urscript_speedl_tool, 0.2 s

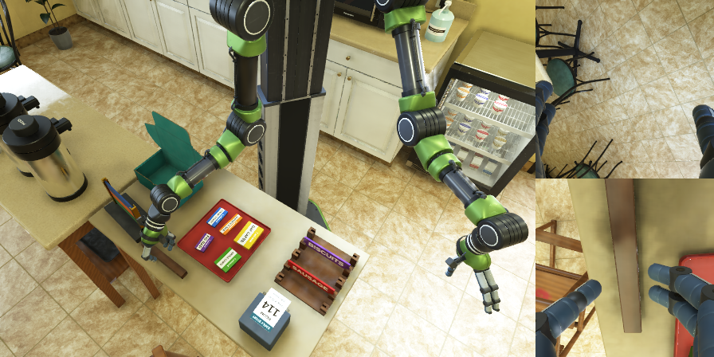R -366 1092 563, -4 100 -5, 59 7 80, 44, tips 0 -31 145, 12 30 146, -12 30 146. L 551 921 367, 14 88 -46, -26 48 84, 126, tips 0 75 145, 12 -74 147, -12 -74 147. Base. Camera 1977, 0 77 63, 100 0 0

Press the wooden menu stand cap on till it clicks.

speedl(in_tool([0.004, 0.009, 0.078, 0.00, 0.00, 0.00]), a=5) # right
rq_move(167) # right
set_thumb([0.000, 0.000, 0.000]) # right
set_index([0.000, 0.000, 0.000]) # right
set_middle([0.000, 0.000, 0.000]) # right
speedl(in_tool([0.000, 0.000, 0.000, 0.00, 0.00, 0.00]), a=5) # left
rq_move(0) # left
set_thumb([0.000, 0.000, 0.000]) # left
set_index([0.000, 0.000, 0.000]) # left
set_middle([0.000, 0.000, 0.000]) # left
set_base([0.000, 0.000, 0.00])
